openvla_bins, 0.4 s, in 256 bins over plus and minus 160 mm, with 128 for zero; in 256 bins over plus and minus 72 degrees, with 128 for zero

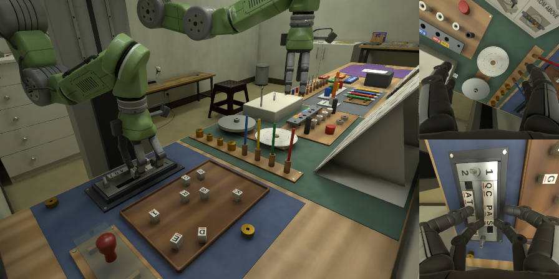R -170 63 589, -4 86 51, 71 38 -58, 46, tips 18 -31 131, 18 31 130, -18 15 149, -18 -16 148. L 246 -166 698, 3 89 46, -25 45 -86, 126, tips 18 74 147, 18 -74 147, -18 -74 147, -18 74 147. Base. Camera 1172, -3 -89 -45

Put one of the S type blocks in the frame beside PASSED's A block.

129 131 129 126 129 126 93 128 128 128 128 128 128 128 128 128 128 128 128 128 128 128 128 128 128 255 128 128 128 128 128 128 128 128 128 128 128 128 128 128 128
